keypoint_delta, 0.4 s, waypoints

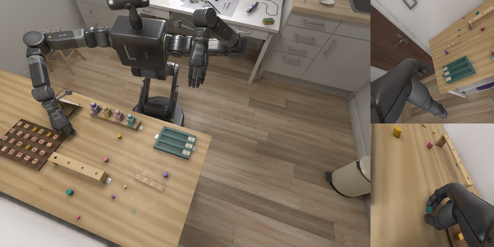R -605 886 531, 0 100 0, 50 0 -86, 18, tips 15 29 124, 24 61 125, 6 63 125, -10 41 65, -21 39 59. L 50 566 625, 0 100 0, 17 0 99, 96, tips 15 12 123, 21 -106 124, 4 -106 125, -13 -107 122, -28 -104 102. Base. Camera 901, 2 84 55, 100 -2 0

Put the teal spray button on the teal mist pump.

R500497500507500489494500511t500507500i500492500m500493500r500500500l500500499 L500500500500500500500500500 B500500500
